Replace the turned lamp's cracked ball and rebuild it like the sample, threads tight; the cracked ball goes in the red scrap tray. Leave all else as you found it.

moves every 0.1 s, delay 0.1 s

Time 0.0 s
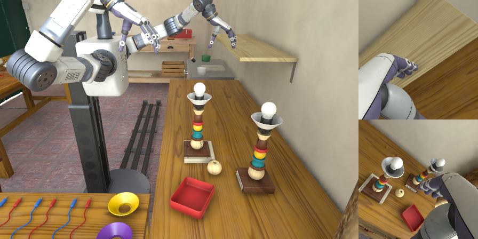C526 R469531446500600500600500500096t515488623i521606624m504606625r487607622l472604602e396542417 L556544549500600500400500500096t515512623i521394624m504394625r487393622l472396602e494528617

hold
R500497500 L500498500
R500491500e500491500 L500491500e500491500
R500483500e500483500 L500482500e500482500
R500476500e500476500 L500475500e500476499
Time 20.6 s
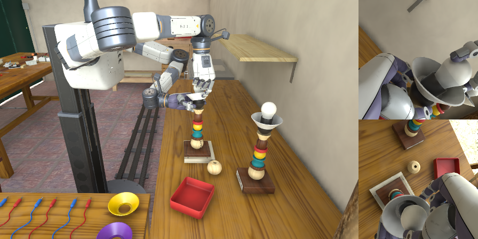C526 R523570463479587546536550421034t514514624i514581625m506545563r490543556l478542551e461513406 L522588464560501420420499440023t515479624i517426626m506455562r490457556l478458551e502565557

R499500501500499499500t500499500i499501500 Lt500501500i500499500
Rt500498500i498503500 L498498500500501499500t500502500i501497500
Rt500498500 Lt500504500i501496500
Lt500512500i500490500m500501504r500501502l500501501
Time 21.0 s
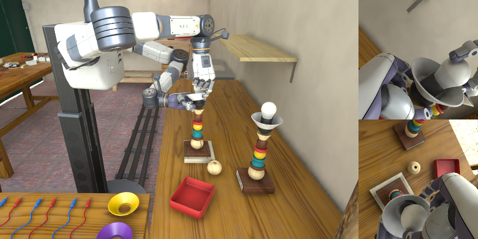C526 R523570463479587545537550421039t514512624i513586625m506545563r490543556l478542551e461513406 L522587464560500420420500440029t515482624i517421626m506455562r490457556l478458551e502565557

Ri500498500 Lt500512500i499490500m500502507r500502506l501502505
Lt500506500i498496500m500502507r500501505l500501504
Ri500496500 Lm500500506l500501503
Ri501495500 Lt500498500m500499505r500500502l500500502
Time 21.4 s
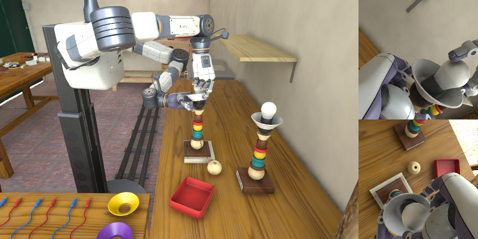C526 R523570463479587545537550421040t514511624i512587625m506545563r490543556l478542551e461513406 L521587464560500420420500440041t515492624i515414626m506457570r490459561l478460555e502565557

Ri501495500 Lt500499500i500501500r500500502
Ri501495500 Lr500500502l501500502
Ri500495500 Lm500500501r500500502
Ri500495500 Lr500500502l501500502
Ri500495500
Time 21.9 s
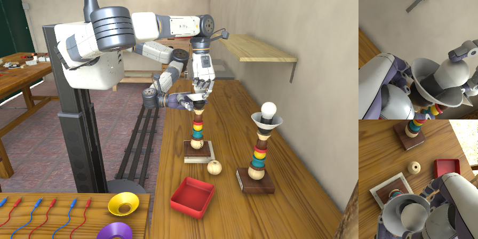C526 R523570463479587545537550421039t514511624i513585625m506545563r490543556l478542551e461514406 L522587464560500420420500440040t515491624i515415626m506457574r490459565l479460559e502565557

Ri500495500 Lr500501501l500500501
Ri500495500 Lr500501501
hold
hold
Ri500495500
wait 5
L500500500
hold
R499500501500505500500 L500500501500503500500
R498500501500512500500 L500500502500507500500
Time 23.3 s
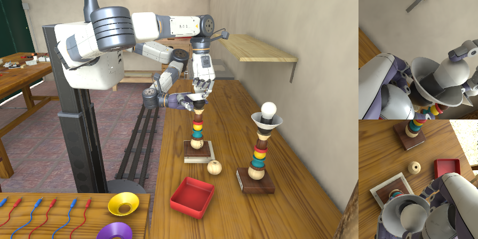C526 R523570463480587545536550421038t514511624i513584625m506545563r490543556l478542551e461514406 L522587464559500420420500441040t515491624i515415626m506457574r490460566l478461559e502565558

R498500501500516501500 L502499503500512500500
R498500501500517501500i501496501 L503499503500517500500
R498499500500517500500 L503499503500520500500
R498500500500518500500 L503500503500521500500
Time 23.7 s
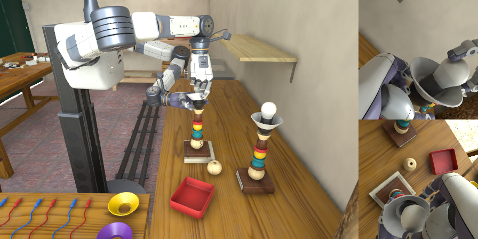C526 R523570463489587549518550415039t514511624i513584625m506545563r490543556l478542551e461513406 L522587464543500410410500457040t515491624i515415626m506457574r490460566l478461559e506559567

R498500500500518500500i500497500 L503500502500521500500
R498500501500517500500 L504500501500521500500
R498500501500517500500e500496502 L504500501500520500500
R498500501500517501500i499497499 L504500502500520500500
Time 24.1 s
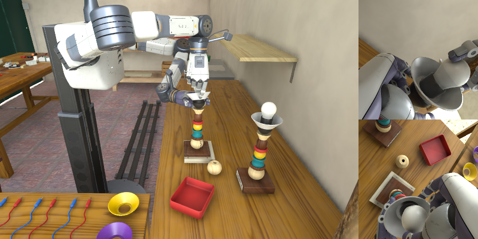C526 R523570463502587550497550413039t514510624i514584626m506545563r490543556l478542551e461512406 L522587464515500401401500485040t515491624i515415626m506457574r490460566l478461559e507552578

R498499501500517501500t500501500 L504500502500518500500
R498499501500517500500 L503500501501514500500
R499500501500512500500 L501500500501508500500
L500500500
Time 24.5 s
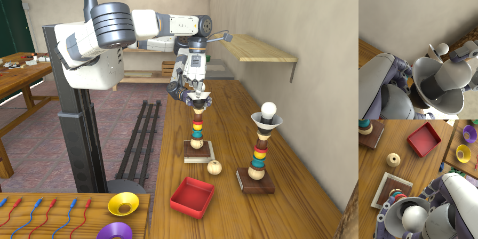C526 R523570463514587548477550416039t514510624i513584625m506545563r490543556l478542551e461511407 L523587465492500400400500508040t515491624i515415626m506457574r490460566l478461559e508549584

Rt501501500
hold
Rt501502500
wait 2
L499499500
L497498500
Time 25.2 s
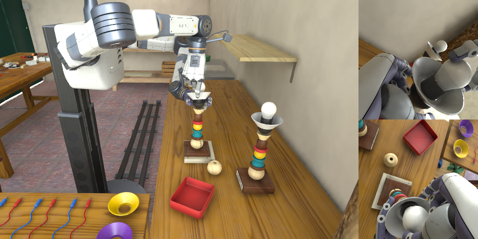C526 R522570463514587548475550417039t514511624i513584625m506545563r490543556l478542551e461512407 L523587465491501400400500509040t515491624i515415626m506457574r490460566l478461559e508549584

hold
Ri500497501
Rt501502499
hold
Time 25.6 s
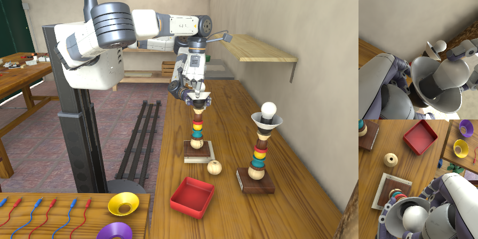C526 R522570463514587548475550417039t514511624i513585625m506545563r490543556l478542551e461512407 L522587465491501400400500509040t515491624i515415626m506457574r490460566l478461559e508549584

Rt501502499
Rt501503500i502497500m500499511r500497510l501497509 L500500501t500496500i500504500
R498500504t501511500i503489500m500499510r500497509l501497508 L500500504t500489500i500511500
R496500506t501522498i503478498m500500504r500499504l501499504 L500500508499500500500t500489500i500511500
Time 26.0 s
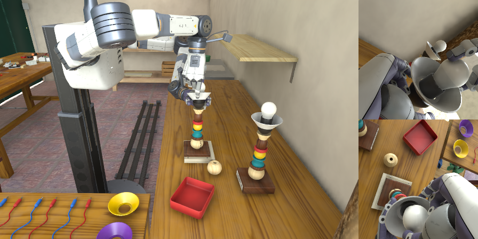C526 R522570463514587548475550417036t515513624i514585625m506543571r490540563l479539557e461511407 L522587465491501400400500509033t515487625i515420626m506457574r490460566l478461559e508549584

R496500506t502531494i504467494m500500497r500500497l501500498 L500500507t500490500i500511500
Rr500500497 Lt500499499i500505499
R499501501501501500500t502533492i503468493m500500497r500500497l501500498 Lt501487497i502516496m500500498r500500498l501500499
Rm500500497r500501497l500500498 Lt502475493i503527492m500500497r500500497l501500497
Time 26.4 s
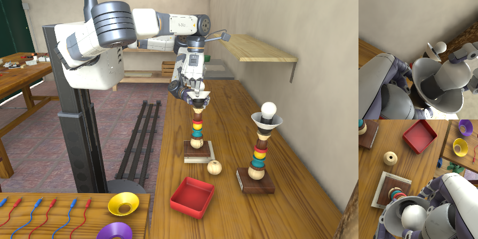C526 R522570465515587548475550417035t516513624i516582626m506543568r490541561l479539555e461511407 L522587467491500400400500509026t515482624i515425625m506456574r490460565l479461559e507549586

Rm500500497l500500498 L500500501t503471492i504530491m500500497
R499501500500500500500m500500497r500501497l500501498 Lt503469491i504532490m500500497r500500497l501500498
Rl500501498 Lm500500497r500500497l501500498
Rm500501498r500501498 Lm500500497l500500498
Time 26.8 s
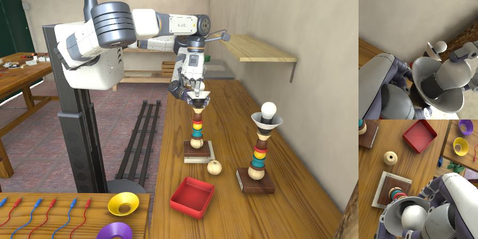C526 R522570465515587548475550417035t516513624i515582625m506544564r490542557l479540553e461511407 L522587467491500400400500509024t514480624i514427625m506456569r490460561l479460556e507549586

R499501500500497500500l500501499 L500499501500498500500m500500497r500500497l500500498
R500501500500494500500t503534492m500501499r500501499l500501499 L499499501500494500500
R500501500500490500500l500501499 L498499501500490500500m500500497r500499497l500499498
R500501500500488500500 L498499501500487500500
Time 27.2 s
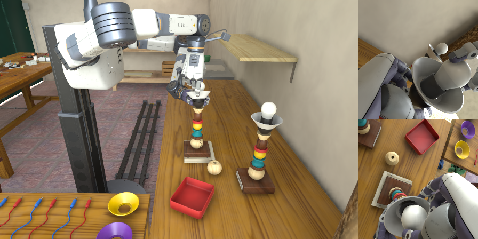C526 R522570465511587549481550415035t517513625i515582625m506545563r490543556l478541551e461512407 L522587467498500400400500502024t514480624i514427625m506456566r490460558l479460553e507550584

R500501500500486500500e499500499 L497499500500485500500t503472492i505529491m500500497l500499498
R500501500500485501500 L497500500500485500500t503480496i504521495m500499498r500499498
R500501500500485501500 L497500500500485500500t502487498i503515497m500499498l500499499
R501502500500485500500 L497499500500485500500m500499499r500499499l500499499
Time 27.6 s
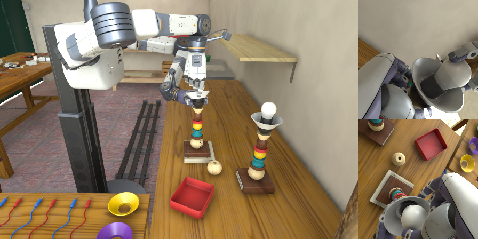C526 R522570465501587550498550413035t517514625i515582625m506545563r490543556l478542551e461512407 L522587466518500402402500482025t515482624i515426625m506456563r490459556l478459551e507554578

R501502501501485500500 L497499500500484500500r500498499
R500501501500485500500 L497500500500485500500t501485497
R500501501500485500500 L497500500500485500500i502515497
R500502501500485500500 L497500500499485499500
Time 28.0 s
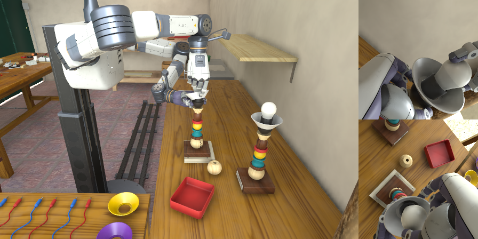C526 R522570465491587549517550415035t517514625i515582625m506545563r490543556l478542551e461513406 L521587466538501408408500462026t515482624i515427625m506455563r490457555l478458551e506559570

R500502501500485500500 L497500500499485499500
R500502501500486500500e500500500 L497499499500485500500t501483497i502516497
R500502501500488500500 L498499499500487500500t501480496i502519496
R500502501500491500500 L498500500500491500500t501481497i502518496
